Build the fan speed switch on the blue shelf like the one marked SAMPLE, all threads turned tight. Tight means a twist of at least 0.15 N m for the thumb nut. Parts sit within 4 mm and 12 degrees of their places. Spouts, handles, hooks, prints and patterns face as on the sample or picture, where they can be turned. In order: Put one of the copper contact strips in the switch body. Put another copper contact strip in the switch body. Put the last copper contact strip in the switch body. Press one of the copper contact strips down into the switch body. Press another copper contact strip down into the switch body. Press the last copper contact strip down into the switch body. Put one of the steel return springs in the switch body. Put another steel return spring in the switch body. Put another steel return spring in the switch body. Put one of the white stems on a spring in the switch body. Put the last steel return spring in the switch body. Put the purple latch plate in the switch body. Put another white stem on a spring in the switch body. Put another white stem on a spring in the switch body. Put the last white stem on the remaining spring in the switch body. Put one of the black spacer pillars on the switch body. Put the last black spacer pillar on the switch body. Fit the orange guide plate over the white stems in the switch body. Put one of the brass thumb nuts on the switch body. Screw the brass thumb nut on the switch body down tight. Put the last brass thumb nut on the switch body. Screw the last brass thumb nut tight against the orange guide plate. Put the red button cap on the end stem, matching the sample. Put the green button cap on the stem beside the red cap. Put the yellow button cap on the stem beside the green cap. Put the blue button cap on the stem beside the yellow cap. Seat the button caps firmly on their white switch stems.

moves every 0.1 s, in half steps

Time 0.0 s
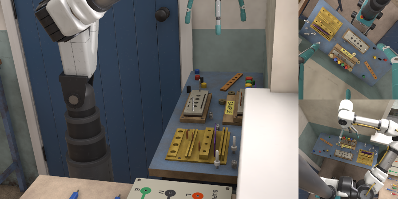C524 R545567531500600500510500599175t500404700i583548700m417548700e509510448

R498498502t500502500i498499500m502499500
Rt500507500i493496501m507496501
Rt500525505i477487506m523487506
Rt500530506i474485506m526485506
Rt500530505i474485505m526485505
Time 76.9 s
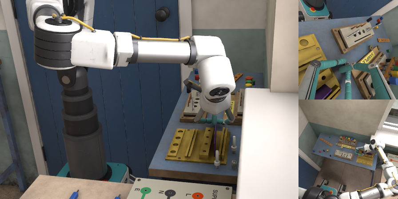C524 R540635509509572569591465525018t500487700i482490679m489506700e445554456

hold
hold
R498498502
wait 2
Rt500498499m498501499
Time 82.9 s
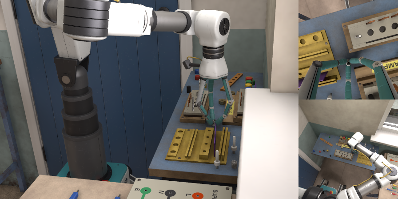C524 R539636508500600500586500551008t500490700i509505700m491505700e462541463

R498464510498496500500
R493448528498488500500
R487444554498478500500e510472508
R480450585500464500500e522472515
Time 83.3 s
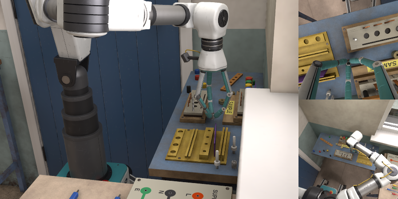C524 R538630512500600500584500555008t500490700i509505700m491505700e462539463

R473462613500452500500e535476523
R469470629500446502500e547484529
R466476633500444502500e553482535
R471484619500450502500
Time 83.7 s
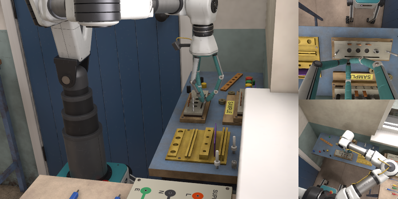C524 R535625527500600500569500573008t500490700i509505700m491505700e469535468

R475494597500460500500
R482512568502472500500
R489524540502484500500
R493522520
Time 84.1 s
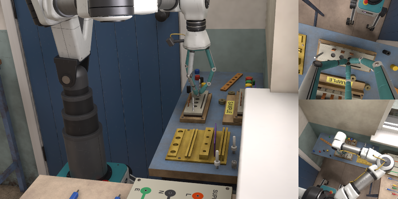C524 R531626543500600500551500586008t500490700i509505700m491505700e476535472

R496514508
hold
hold
hold
R500500502
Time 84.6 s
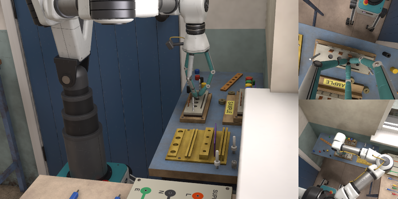C524 R531628543500600500550500587008t500490700i509505700m491505700e476536473

R500502502
R500504502
hold
R498502502
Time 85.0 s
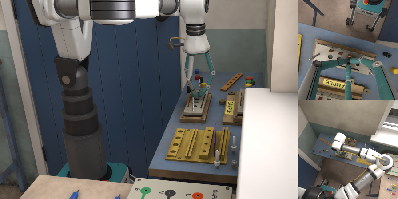C524 R531628543500600500550500587008t500490700i509505700m491505700e476536473

hold
R500500502
hold
hold
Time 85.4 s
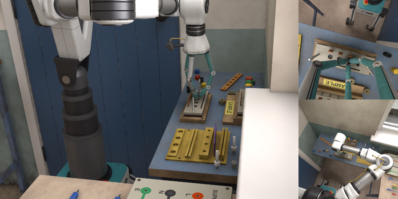C524 R531629543500600500550500587008t500490700i509505700m491505700e476536473

R500498504
R498498506
R496498506
R496498504
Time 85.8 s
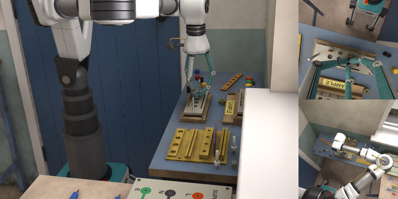C524 R531629544500600500550500587008t500490700i509505700m491505700e476536473

R496500500
hold
R498500498
R500500500
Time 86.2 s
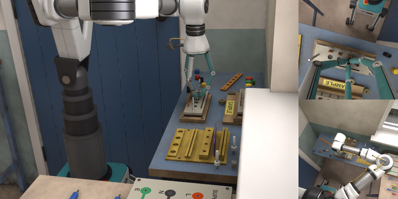C524 R531629543500600500550500587008t500490700i509505700m491505700e476537472

R502500500
R502498504
R502498506
R498498506
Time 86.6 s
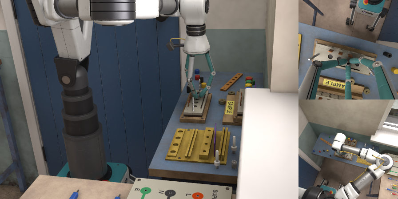C524 R531629543500600500550500587008t500490700i509505700m491505700e476537473

R496500506
R494500504
R494500502
R496500500
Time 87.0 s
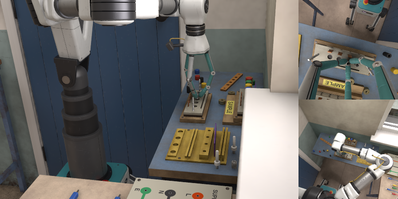C524 R531629544500600500550500587008t500490700i509505700m490505700e476537473

R500502500
R500504502
R500506502
hold
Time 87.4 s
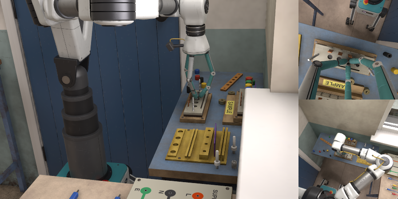C524 R531629544500600500550500587008t500490700i509505700m490505701e476537473

R498506502t500501500i498499500m503499499
Rt500502500i498498500m505498498
Rt500503499i497497499m507497496
Rt500505499i496496499m511496495
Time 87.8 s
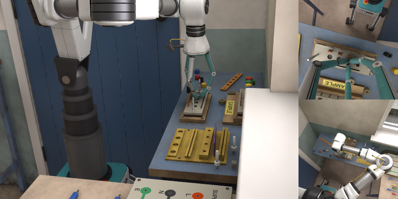C524 R531629544500600500550500587009t500490700i509506700m490506700e476537473

Rt500506498i494495498m513494494
R498502502t500508498i493494498m515493494
R498498502
R498492502
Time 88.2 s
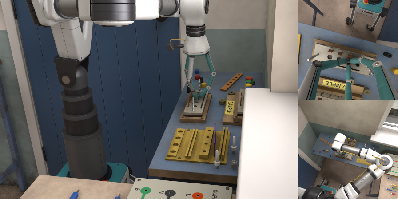C524 R531629544500600500550500587008t500490700i510505700m491506699e476537473

hold
hold
hold
R500480504
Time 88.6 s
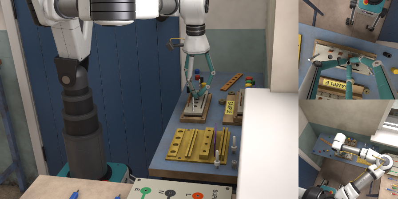C524 R531629544500600500550500587008t500490700i512504701m494507699e476537473

R500462506498498500500
R507440520498492500500e506466510
R515426540500486500500e521458527
R528430571500474500500e545460547
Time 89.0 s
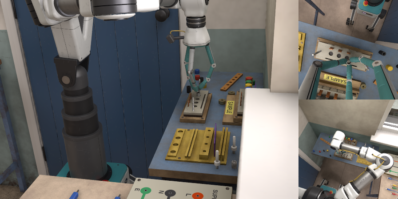C524 R532621546500600500547500588008t500490700i512504701m494507698e477532474

R539446597500464500500e564470566
R545472611500460500500e578488580
R545496611500460500500e578500584
R539524599500464500500
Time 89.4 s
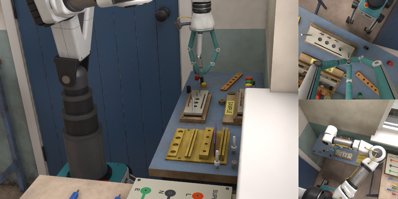C524 R539615561500600500529500596008t500490700i512504701m494507698e489529486

R532544581500470500500
R522560559500478498500
R515566540500484498500
R509568526
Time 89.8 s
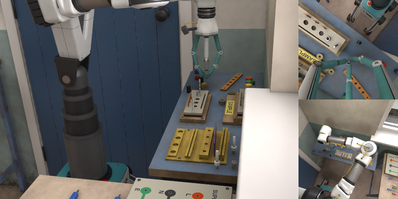C524 R543624572500600499515501599008t500490700i512504701m494507698e497534495

R504564516
R502558508
R500550504e506524504
R500534502e502516500
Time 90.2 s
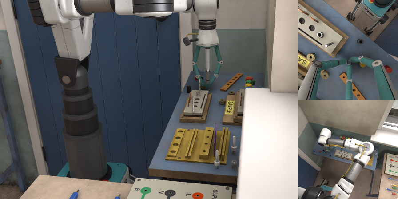C524 R544633573500600500513501599008t500490700i512504701m494507698e499539497

R498522502
R498510504
R498506502
R498504502
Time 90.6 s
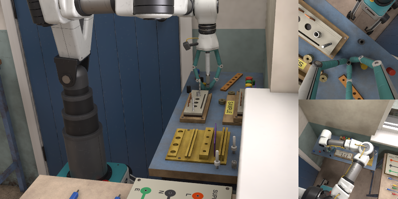C524 R544636574500600500513500599008t500490700i512504701m494507698e499540497

hold
hold
Rt500488500i504502500m490506500
Rt500489499i506503500m489506499
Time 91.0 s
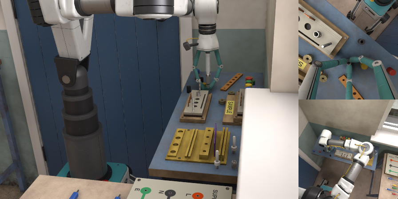C524 R544636574500600500513500599010t500489700i512504701m493507698e499541497

Rt500490498i507504500m490506498
Rt500498500i502503500m495502501
Rt500503500i497501499m501498501
Rt500505501m503496502
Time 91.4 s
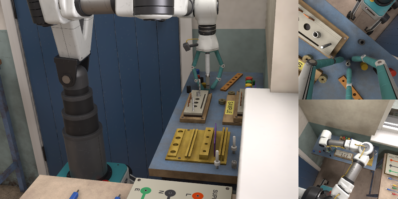C524 R544637574500600500513500599028t500479699i518508701m483513698e499541497

Ri497500499m503496501
hold
hold
hold
R498496502500488500500
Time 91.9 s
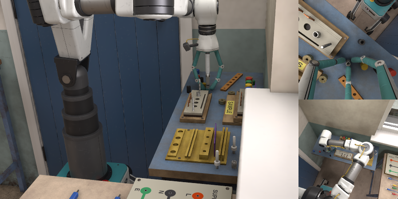C524 R544637574500600500513500599019t500484700i514508700m486508699e499541497

R498492502500476500500
R496490502500458500500
R496490502500446500500
R496494502500446500500
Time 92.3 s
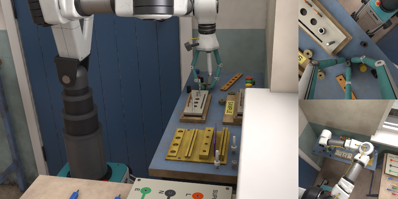C524 R544636573500600500499500600019t500484700i514508700m487508699e499541497

R498498502500454500500
R498500502500470500500
hold
hold
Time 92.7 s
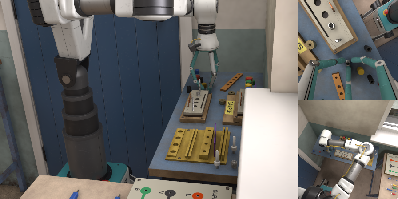C524 R544636573500600500474500597019t500484700i514508700m487508699e499541496

hold
hold
Rt500507500i494497500m506496500
hold
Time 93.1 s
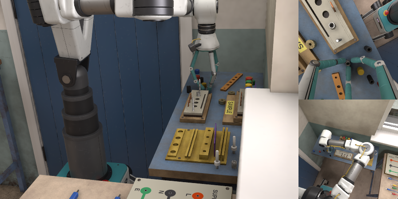C524 R544636573500600500474500596017t500486700i513507700m487508699e499541496

hold
Rt500504499i496498499m504497499
Rt500506499i494497498m507495499
Rt500508498i491495497m509493498
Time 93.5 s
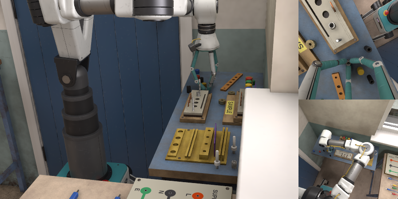C524 R544636573500600500474500596009t500490700i510506700m490506701e499541496

Rt500510498i490494497m510492498
Rt500511497i488493496m512491496
Rt500511496i486492495m513490494
hold
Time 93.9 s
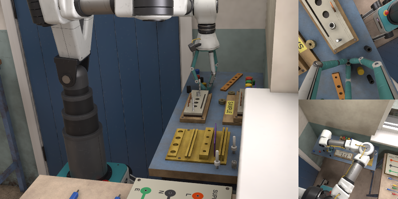C524 R544636573500600500474500596008t500491700i509506700m491505701e499541496

hold
R498482502
R498462500500498500500e496476498
R496432496500492500500e490458494
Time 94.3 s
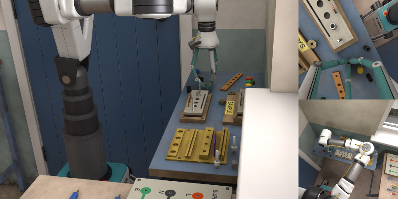C524 R544634573500600500474500596008t500490700i509506700m491505701e499540496

R492410488500482500500
R487400474500464500500
R479402457500444500500
R474420441498428500500
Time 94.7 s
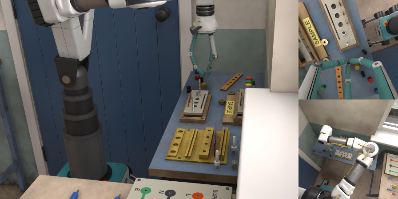C524 R542618569500600500454500589008t500490700i509506700m491505701e495532492

R470440435498416500500
R468462433498410502500e448494441
R470480431498408502500e447500443
R470494431500408502500e447510445
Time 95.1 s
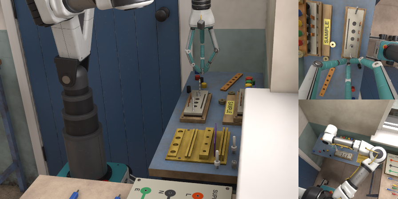C524 R538612559500600500422500562008t500490700i509506700m491505701e486530483

R470506431500408500500e445518445
R470524433500412500500e447530447
R472542439498420500500e451534451
R477558453498438500500
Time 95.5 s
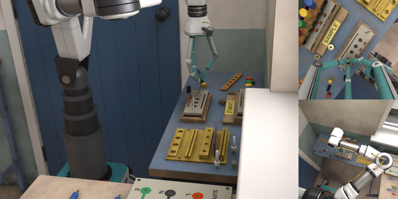C524 R533617547500600500401500514008t500490700i509506700m491505701e478533475

R485564470498458500500
R490560484498476500500
R494550494500488500500
R498534498
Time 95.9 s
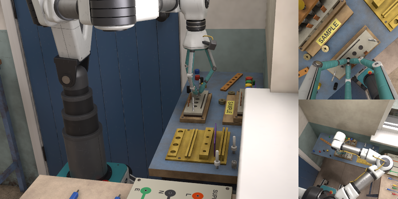C524 R531625543500600500400500500008t500490700i509506700m491505701e476539472

hold
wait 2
R498498504
hold
hold
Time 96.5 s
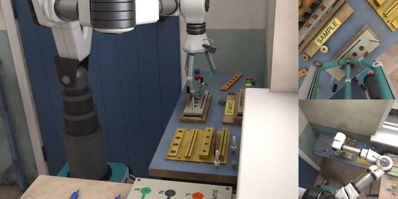C524 R531628543500600500400500499008t500490700i509506700m491505701e476541472

hold
R498500502
R498502502
R498504502
hold
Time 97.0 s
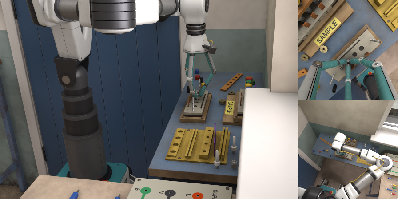C524 R531628543500600500400500499008t500490700i509506700m491505701e476541472

R500502502
R500500500
hold
R500498502
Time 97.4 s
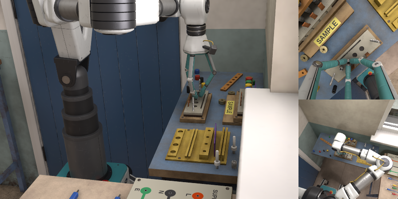C524 R531629543500600500400500499008t500490700i509506700m490505701e476541472

R500498504
R500498506
R498498506
R496498506
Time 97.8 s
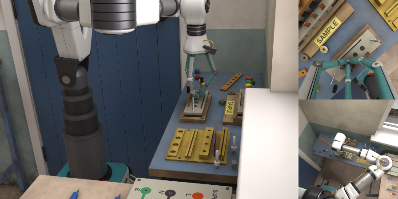C524 R531629544500600500400500499008t500490700i509506700m490505701e476541472

R494498502
hold
R498498498
R500498498
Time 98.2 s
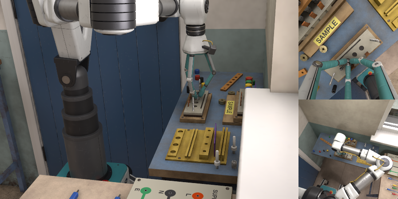C524 R531629543500600500400500499008t500490700i509506700m490505701e476541472

R502498498
R504498502
hold
R502498508
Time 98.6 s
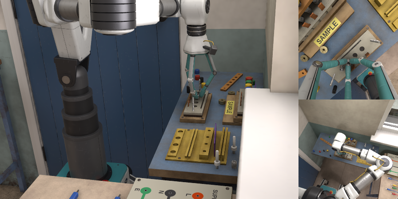C524 R531629543500600500400500499008t500490700i508506700m490505701e476541472

R498498508
R494498506
hold
R494498500
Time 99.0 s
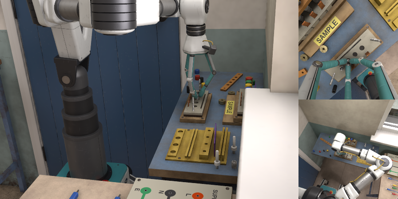C524 R531629544500600500400500499008t500490700i508506700m490505701e476541472

hold
R500500500
R500502502
R500506502
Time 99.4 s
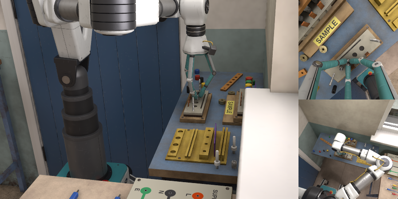C524 R531629543500600500400500499008t500490700i508506700m490505701e476542472

R500504502
hold
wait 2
Rt500488500i507504500m496502500
Rt500489499i511506500m495503500
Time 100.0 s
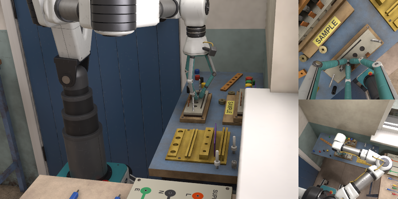C524 R531630543500600500400500499009t500489700i509505700m490505701e476542472

Rt500490498i512508499m493504500
Rt500497500i506504500m497503500
Rt500503501i497498500m501500500
Rt500505501i494496500m502499499
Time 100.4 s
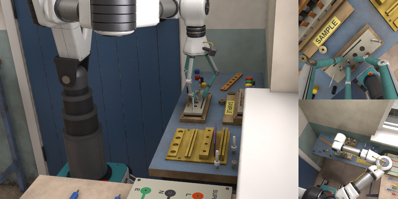C524 R531630543500600500400500499027t500480700i519512700m485508701e476542472

hold
Rm501500499
Rt500501500i499499500
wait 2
R498482502
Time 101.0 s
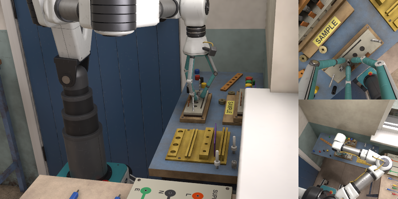C524 R531630543500600500400500499018t500484700i513508700m487507700e476542472

R498462502e494478498
R498436496500502498500e486462496
R498420486502504498500e474460487
R499424460504508494500
